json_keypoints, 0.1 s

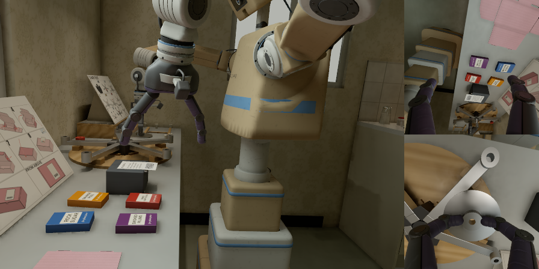R 424 -195 898, 0 1 -100, -13 99 1, 26, tips 0 -21 130, 0 22 130. L 289 393 1018, 9 -30 -95, 96 28 0, 126, tips 0 75 146, 0 -74 147. Base. Camera 260 897 1125, -8 -98 -19, -100 7 6
{"right": {"points": [424.0, -196.4, 1017.9, 426.7, -218.3, 897.8, 420.7, -172.6, 898.1], "thumb": [0.0, -20.8, 129.8], "index": [0.0, 22.0, 130.0]}, "left": {"points": [279.0, 428.7, 1132.2, 359.6, 413.1, 1018.2, 219.3, 372.4, 1018.2], "thumb": [0.0, 74.6, 146.0], "index": [0.0, -74.1, 146.5]}, "base": [0.0, 0.0, 0.000]}

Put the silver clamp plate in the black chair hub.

{"right": {"points": [461.6, -247.7, 1023.6, 462.8, -263.6, 903.6, 460.2, -232.2, 903.6], "thumb": [0.0, -3.8, 118.8], "index": [0.0, -5.0, 113.0]}, "left": {"points": [278.9, 429.0, 1132.2, 359.5, 413.4, 1018.2, 219.2, 372.7, 1018.1]}}
